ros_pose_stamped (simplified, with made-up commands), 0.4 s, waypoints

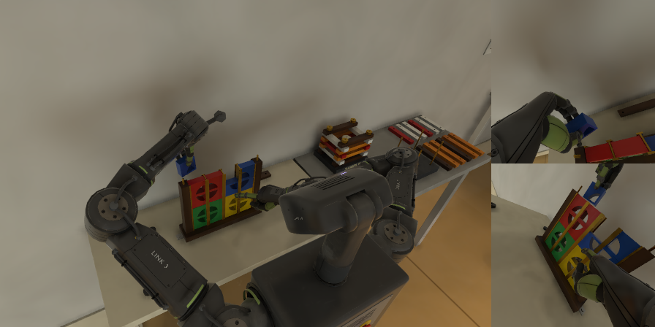R 423 -104 859, 22 15 -96, 79 56 27, 0, tips 28 83 87, 27 143 97, 5 40 64, -10 37 58, -21 38 54. L 563 104 1067, 1 -7 -100, -98 -21 0, 18, tips 15 -30 124, 24 -63 125, 5 -63 126, -10 -43 56, -22 -42 51. Base. Camera -190 346 1736, 64 -40 -66, -49 -87 5
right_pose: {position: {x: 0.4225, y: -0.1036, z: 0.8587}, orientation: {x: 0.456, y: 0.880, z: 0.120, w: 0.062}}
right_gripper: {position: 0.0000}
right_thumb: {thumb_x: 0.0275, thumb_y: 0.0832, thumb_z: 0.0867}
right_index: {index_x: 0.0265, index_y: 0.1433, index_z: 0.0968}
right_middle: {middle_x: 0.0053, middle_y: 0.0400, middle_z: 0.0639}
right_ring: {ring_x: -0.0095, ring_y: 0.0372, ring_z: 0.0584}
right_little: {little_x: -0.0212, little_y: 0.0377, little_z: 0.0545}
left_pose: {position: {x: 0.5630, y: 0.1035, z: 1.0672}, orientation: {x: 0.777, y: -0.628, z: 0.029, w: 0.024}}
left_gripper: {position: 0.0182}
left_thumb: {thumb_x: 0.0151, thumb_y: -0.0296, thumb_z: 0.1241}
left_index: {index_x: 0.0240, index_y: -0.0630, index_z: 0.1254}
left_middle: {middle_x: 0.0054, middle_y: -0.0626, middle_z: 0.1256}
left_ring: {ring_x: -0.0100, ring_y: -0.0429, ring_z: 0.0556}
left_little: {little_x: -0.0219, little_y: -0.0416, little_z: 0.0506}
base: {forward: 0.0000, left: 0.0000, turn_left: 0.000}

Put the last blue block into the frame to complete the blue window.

right_pose: {position: {x: 0.4225, y: -0.1039, z: 0.8597}, orientation: {x: 0.456, y: 0.880, z: 0.121, w: 0.062}}
right_thumb: {thumb_x: 0.0275, thumb_y: 0.0833, thumb_z: 0.0876}
right_index: {index_x: 0.0266, index_y: 0.1439, index_z: 0.0966}
right_middle: {middle_x: 0.0053, middle_y: 0.0396, middle_z: 0.0641}
right_ring: {ring_x: -0.0097, ring_y: 0.0380, ring_z: 0.0589}
right_little: {little_x: -0.0212, little_y: 0.0376, little_z: 0.0547}
left_pose: {position: {x: 0.5291, y: -0.0043, z: 1.0982}, orientation: {x: 0.723, y: -0.689, z: 0.041, w: 0.043}}
left_gripper: {position: 0.0035}
left_thumb: {thumb_x: 0.0180, thumb_y: -0.0546, thumb_z: 0.1150}
left_index: {index_x: 0.0222, index_y: -0.0508, index_z: 0.1214}
left_middle: {middle_x: 0.0058, middle_y: -0.0481, middle_z: 0.1192}
left_ring: {ring_x: -0.0101, ring_y: -0.0431, ring_z: 0.0554}
left_little: {little_x: -0.0216, little_y: -0.0416, little_z: 0.0505}
